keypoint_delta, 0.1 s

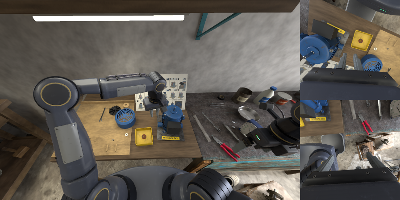R 373 403 133, 0 100 0, 100 0 3, 104. L 25 485 351, 0 100 0, -96 0 -29, 21. Base. Camera 1575, 0 73 69, 100 0 0

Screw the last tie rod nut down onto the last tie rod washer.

R500500500 L454524490510500483490500516 B500500500
